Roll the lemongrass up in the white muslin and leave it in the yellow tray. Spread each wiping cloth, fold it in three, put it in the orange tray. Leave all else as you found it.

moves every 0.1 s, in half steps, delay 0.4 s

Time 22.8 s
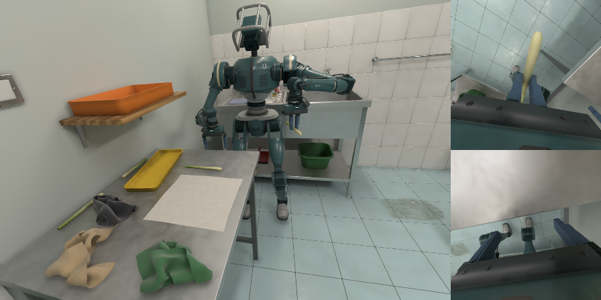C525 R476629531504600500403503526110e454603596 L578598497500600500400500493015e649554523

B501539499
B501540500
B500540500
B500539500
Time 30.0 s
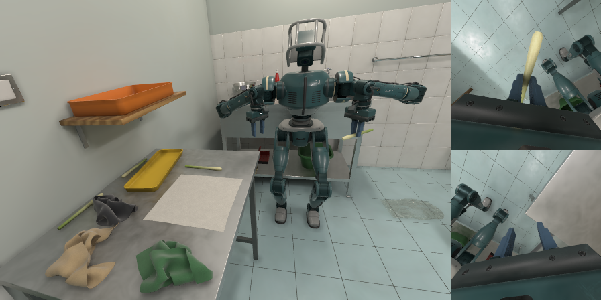C525 R531607507500600500418500443045e488582561 L640607477500600500459500591015e710570498

hold
hold
hold
L500502500 B501500500
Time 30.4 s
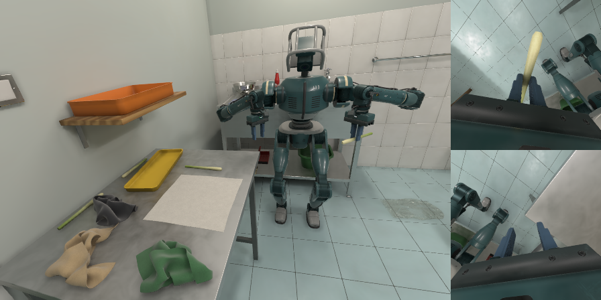C525 R531609507500600500418500443045e488586560 L640609477500600500459500591015e710573498

B507501500
B519502500
B532503500
B544504500
B553505500
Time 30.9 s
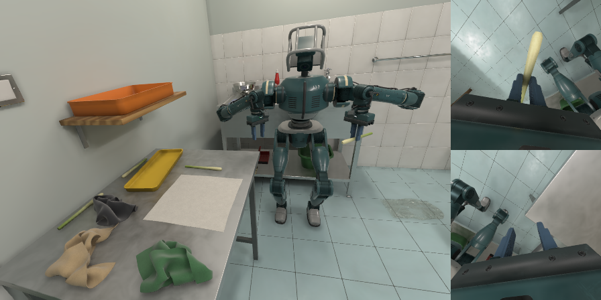C525 R531610507500600500418500443045e488586560 L640609477500600500459500591015e709574497

B560506501
B564506501
B563506500
B561505500
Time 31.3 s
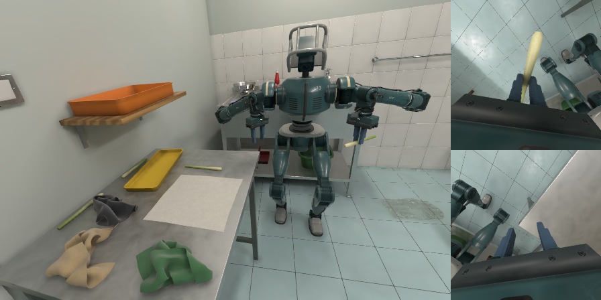C525 R529610493500600500418500443045e485586543 L637609462500600500459500591015e706574480

B557505500
B551505500
B541504500
B530503501
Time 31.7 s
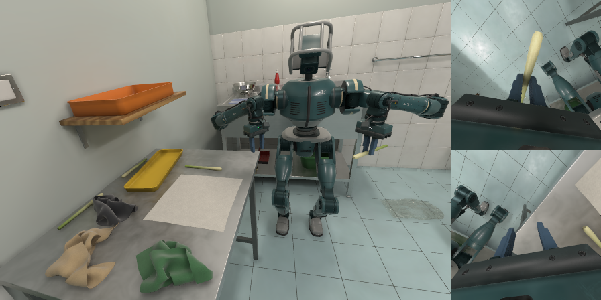C525 R524610466500600500418500443045e480586516 L632610435500600500459500591015e701574453

B517501501
hold
B501500499
B501500498
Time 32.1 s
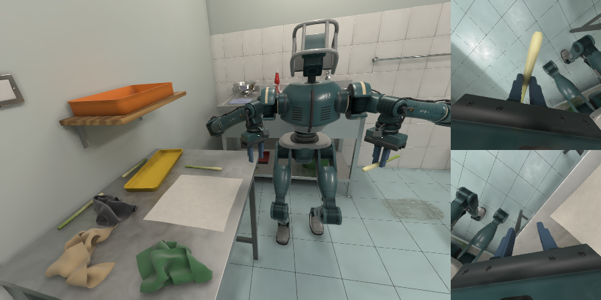C525 R520610445500600500418500443045e476586497 L628610415500600500458500591015e698574435

B503501497
B504501497
B505501496
B506500495
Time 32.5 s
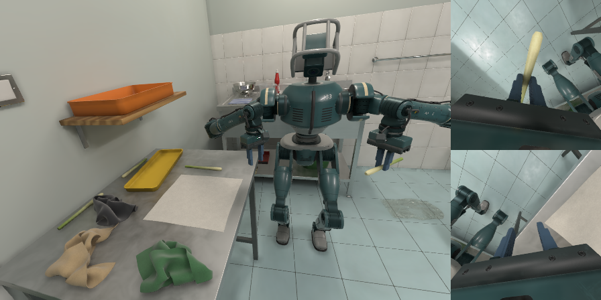C525 R520610443500600500418500443045e476586496 L628609413500600500459500591015e698574433

B507500494
B507501494
B507501493
B508501492
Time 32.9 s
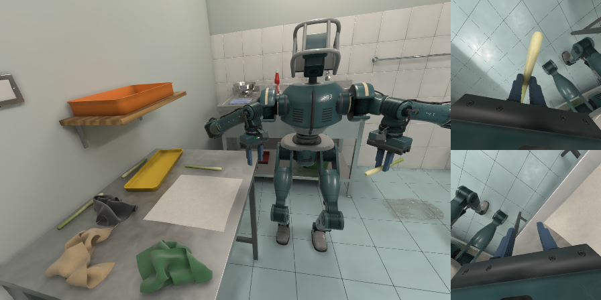C525 R519610442500600500417500444045e475586495 L627610410500600500460500591015e696574430

B509501492
B510501492
B510501491
B510501491
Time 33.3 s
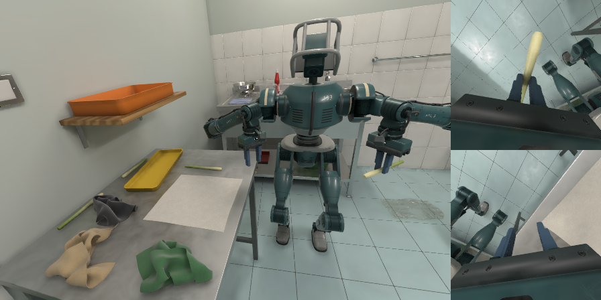C525 R516610441500600500416500446045e474586495 L624610407500600500461500592015e694574425

B510501491
B511501490
B511501490
B511501490
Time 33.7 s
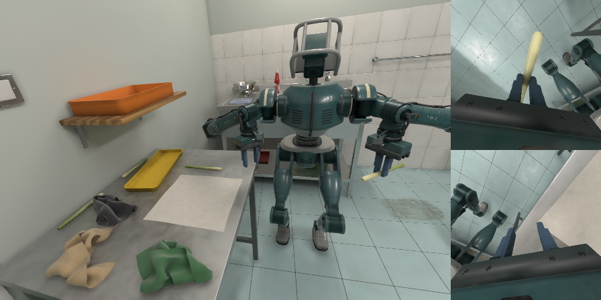C525 R513610439500600500415500448045e473586494 L620610402500600500464500593015e690574418

B511501491
B511501490
B510501491
B510501491
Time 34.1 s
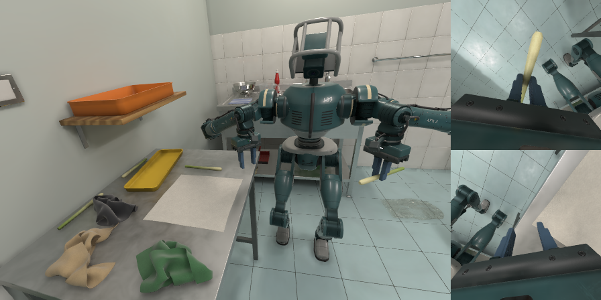C525 R510610437500600500413500450045e471586493 L615610397500600500466500594015e686574411

B509501491
B509501492
B508501493
B508501493
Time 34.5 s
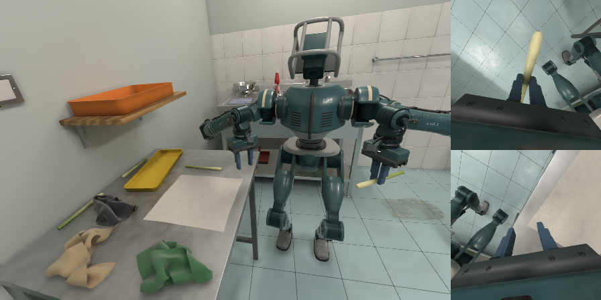C525 R507610435500600500412500453045e469586492 L611610393500600500469500595015e682574404

B507500493
B507500494
B506500495
B505501496
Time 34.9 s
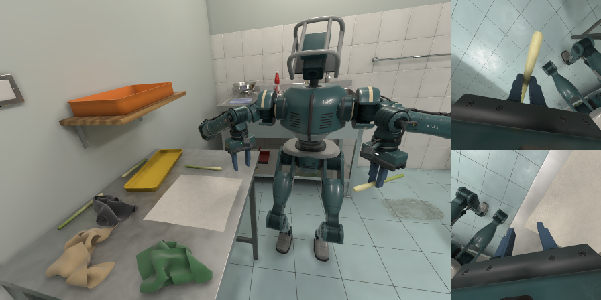C525 R504610433500600500411500455045e468586492 L607610389500600500471500596015e679574399

B503501497
B502501498
hold
B501500499
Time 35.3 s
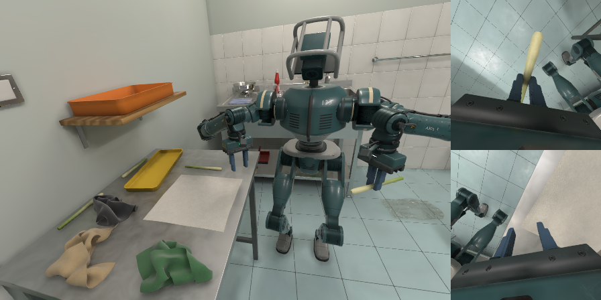C525 R502610432500600500410500457045e467586492 L604610386500600500473500596015e676574395

hold
hold
hold
hold
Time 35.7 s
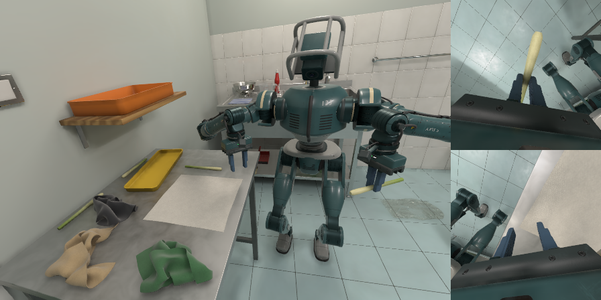C525 R501610432500600500410500457045e467586492 L603610385500600500474500596015e676574394

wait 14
R489502510500494500500e492486520
R476502523500486500500e485478543
R465502535500480500500e481468563
R459504541500476500500e484464571
R453506548500474500500e487466580
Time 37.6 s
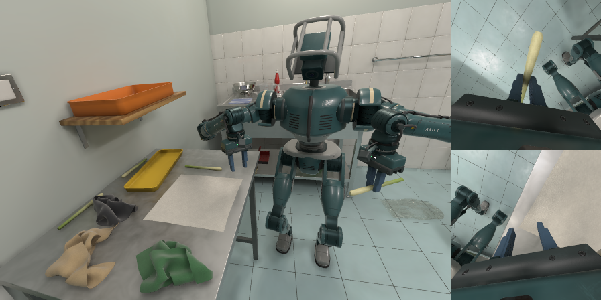C525 R501610432500600500410500457045e466585493 L603610385500600500474500596015e676574394

R446506552500470500500
R445506555500468500500
R445506555500468500500
R445506555501470502500
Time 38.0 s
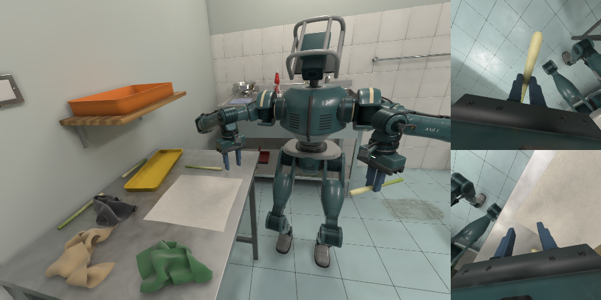C525 R493611440500600500418500443045e463578507 L603610385500600500474500596015e676574394

R445504555501470502500
R445506555500468500500
R444506553500468500500
R442506554501468502500
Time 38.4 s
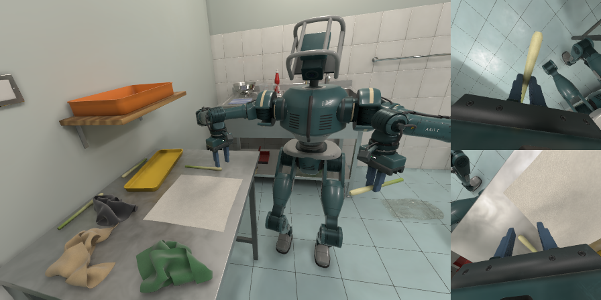C525 R481612451500600500433500426045e463575524 L603610385500600500474500596015e676574394

R447508550501470502500
R459518541501476502500
R474526528500484500500
R486530513
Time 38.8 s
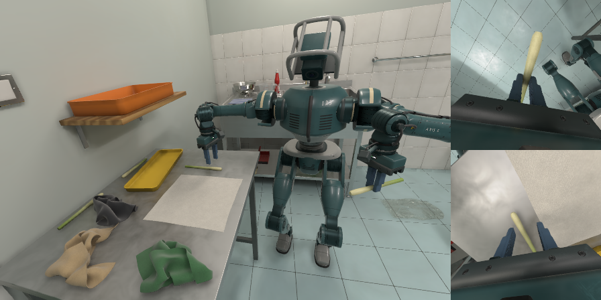C525 R469613463501600500452500412045e466571539 L603610385500600500474500596015e676574394

R495530504
R500520500
hold
hold
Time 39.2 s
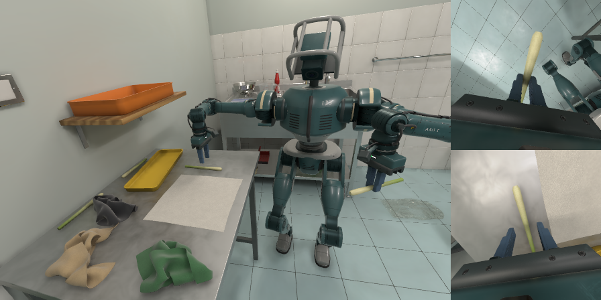C525 R461617470501600500466500406045e469569545 L603610385500600500474500596015e676574394

R499500498
hold
R500504500
R500506500
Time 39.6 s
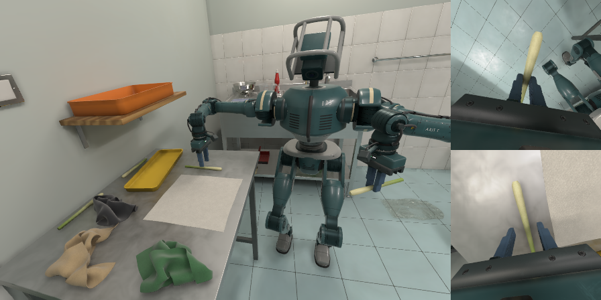C525 R461621471501600500466500406045e469569546 L603610385500600500474500596015e676574394

R500508500
R500510500
R500510500
R500508500
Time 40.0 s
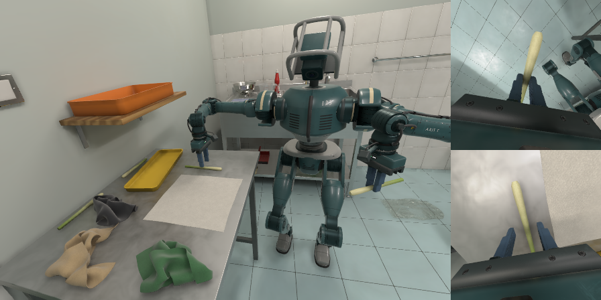C525 R461621471501600500466500406045e469569545 L603610385500600500474500596015e676574394

R500508500
R500510500
R500510500
R500508500
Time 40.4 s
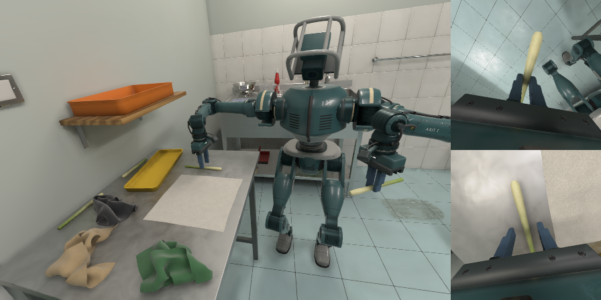C525 R461623471500600500466500406045e469569545 L603610385500600500474500596015e676574394

R500508500
R500508500
R500508500
R500508500
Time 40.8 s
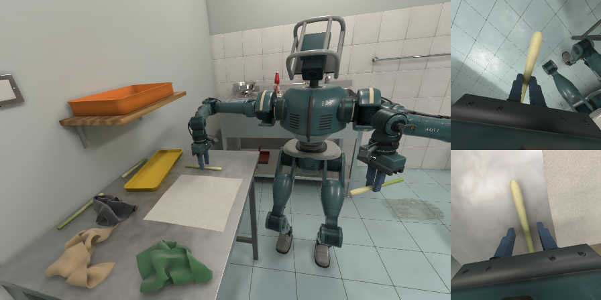C525 R461625471501600500466500406045e469569545 L603610385500600500474500596015e676574394

R500510500
R500510500
R500508500
R500508500
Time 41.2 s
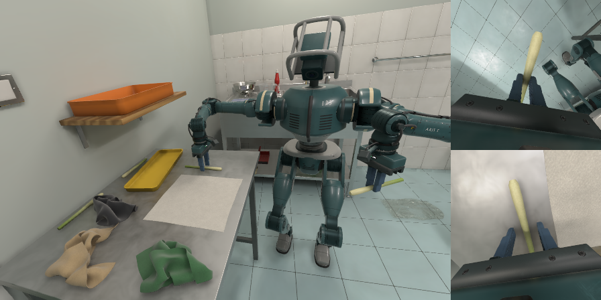C525 R461627471501600500466500406045e469569545 L603610385500600500474500596015e676574394

R500510500
R500500500
hold
hold
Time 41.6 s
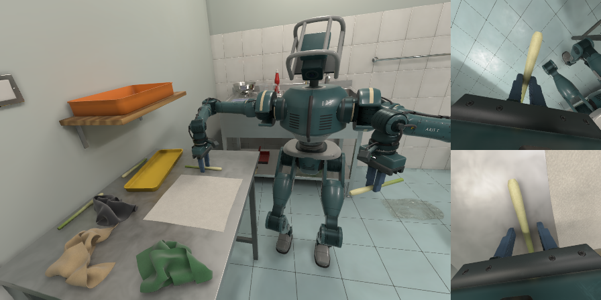C525 R461629471500600500466500406045e469569545 L603610385500600500474500596015e676574394

hold
hold
hold
R500498500
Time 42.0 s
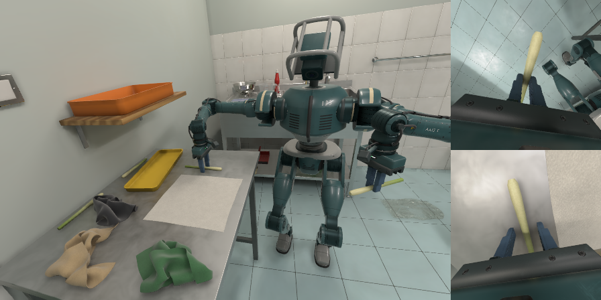C525 R461629471501600500466500406045e469569545 L603610385500600500474500596015e676574394

R500496500
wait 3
R500500500500500500495
hold
R500500500500500500495
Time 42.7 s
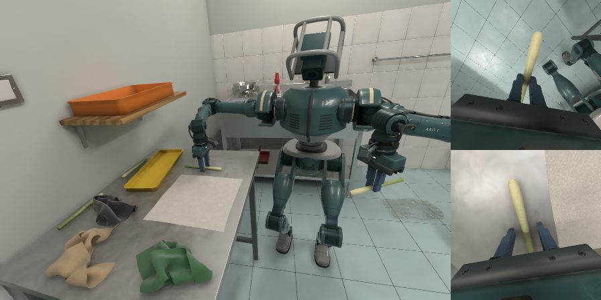C525 R461628471501600500466500406045e469569545 L603610385500600500474500596015e676574394

R500500500500500500495
R500500500500500500495
R500500500500500500495
R500500500500500500495
R500500500500500500495
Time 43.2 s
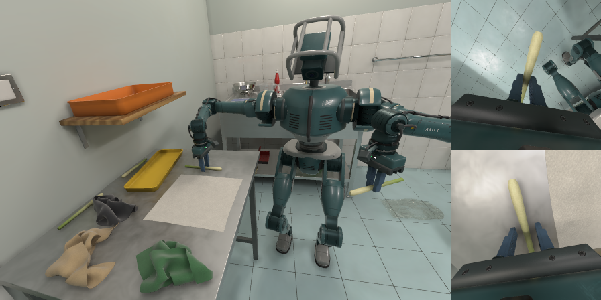C525 R461628471501600500466500406035e469569545 L603610385500600500474500596015e676574394

R500500500500500500495
R500500500500500500495
R500500500500500500495
R500500500500500500495
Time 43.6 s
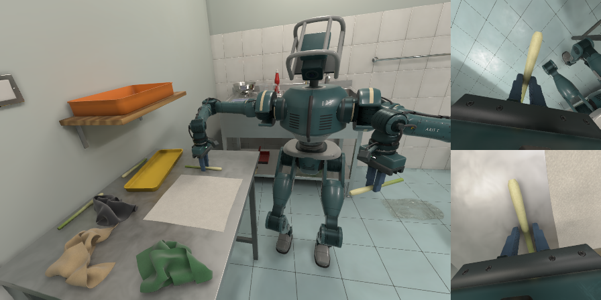C525 R461628471501600500466500406025e469569545 L603610385500600500474500596015e676574394

R500500500500500500495
R500500500500500500495
hold
R500500500500500500495
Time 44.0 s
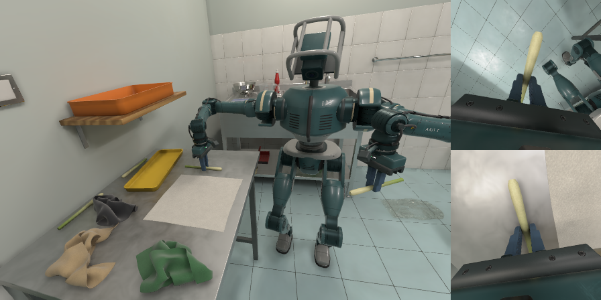C525 R461628471501600500466500406016e469569545 L603610385500600500474500596015e676574394

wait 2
R500484500
R500468500
R500458500
R499458496500502500500
R499464490500508500500
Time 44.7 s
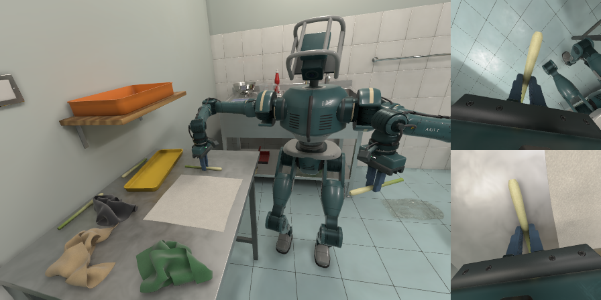C525 R461628471501600500466500406014e469569545 L603610385500600500474500596015e676574394

R498472482500514500500
R493484473500520500500
R492494465500526500500
R491500461500532500500
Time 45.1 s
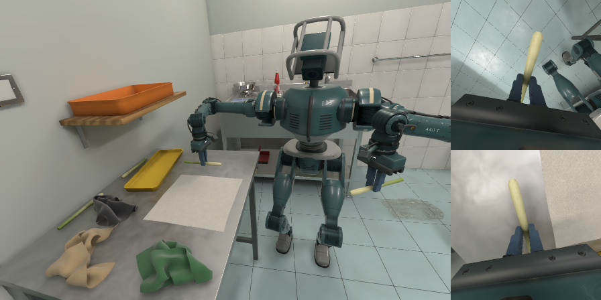C525 R461619470500600500465500406014e469569544 L603610385500600500474500596015e676574394

R490500457500534500500
R490500457500534500500
R490500457498534501500
R490500457498534501500
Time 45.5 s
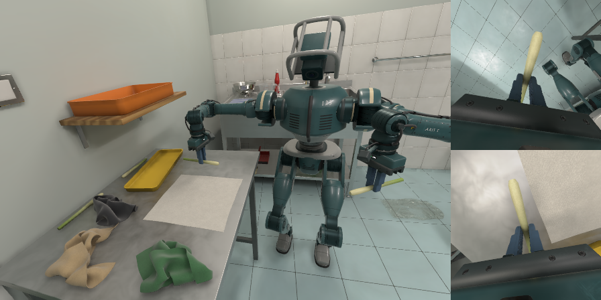C525 R459617464500600500450500414014e466572537 L603610385500600500474500596015e676574394

R490500457500534500500
R491500456500534500500
R491500456500534500500
R490498457500534500500
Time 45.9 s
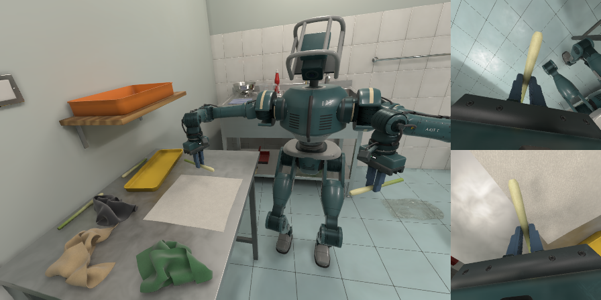C525 R457617455500600500429500429014e463576527 L603610385500600500474500596015e676574394

R490500457500534500500
R490500457500534500500
R490500457500536500500e500500458
R490500457500536500500
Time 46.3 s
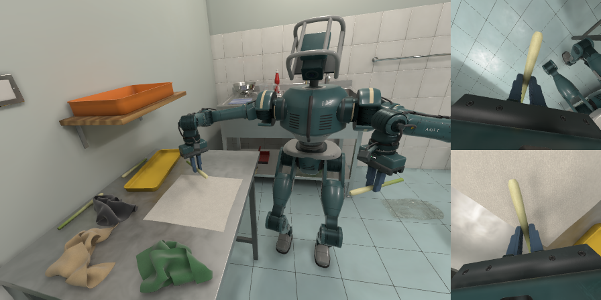C525 R455617445500600500414500450014e463579517 L603610385500600500474500596015e676574394

R490500457500534500500
R490500457500532500500
R490498457498534501500
R491498456498534501500
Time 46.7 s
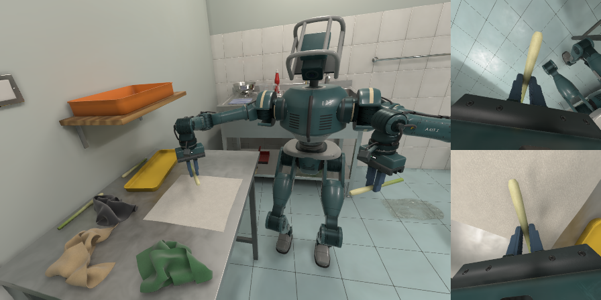C525 R453617436500600501403500474014e463579507 L603610385500600500474500596015e676574394

R491500456500534500500
R490502459500532500500
R491504463500528500500
R493514473500522500500
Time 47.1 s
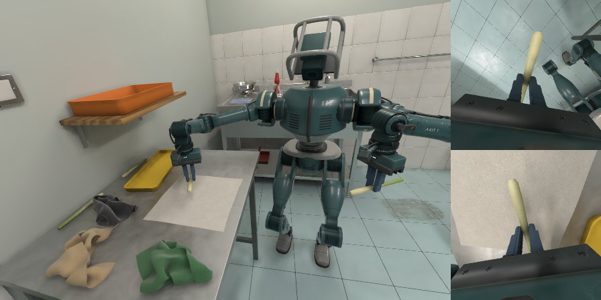C525 R451616426500600500400500499014e464580497 L603610385500600500474500596015e676574394

R495524480500516500500
R497534491
R499538496498502501500
R499536498498502501500
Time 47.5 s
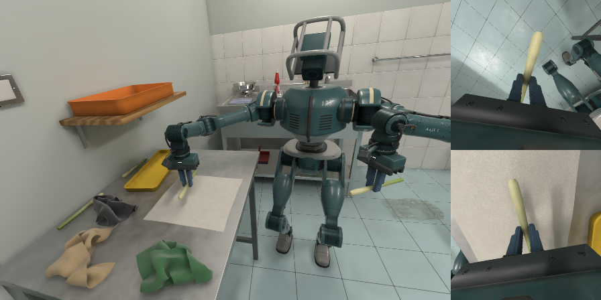C525 R450617418500600501402500521014e467580488 L603610385500600500474500596015e676574394

R500528500
R500516500
R500506500
hold
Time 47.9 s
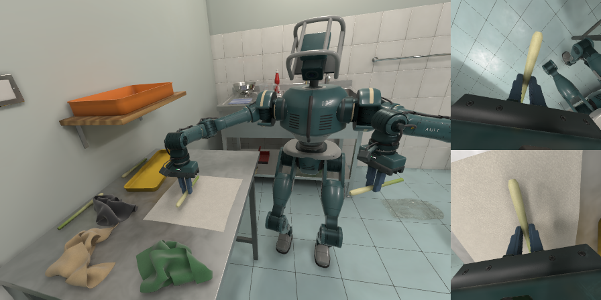C525 R449625416500600500404500527014e467583488 L603610385500600500474500596015e676574394

hold
R500500500500500500522
hold
hold
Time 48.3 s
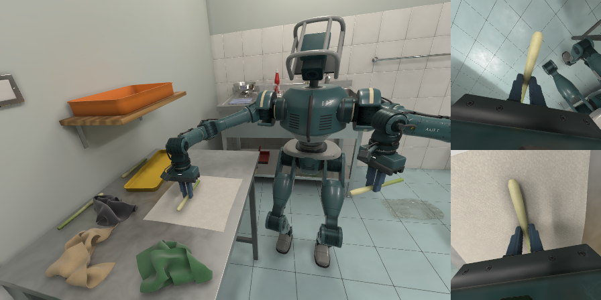C525 R449628416500600500404500527014e467584488 L603610385500600500474500596015e676574394

hold
hold
hold
hold
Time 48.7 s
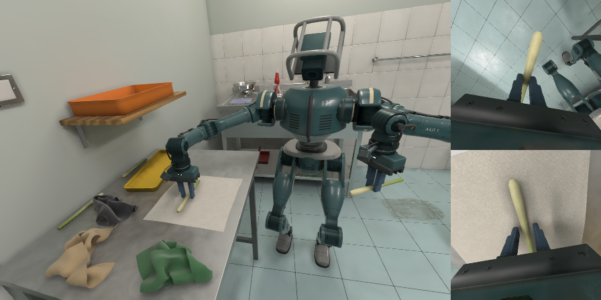C525 R449628416500600500404500527036e467584488 L603610385500600500474500596015e676574394

hold
R501482502
R503462501
R510448503500498500500
R520444508501494497500
R536454519502488499500
R554466528500484500500e489488536
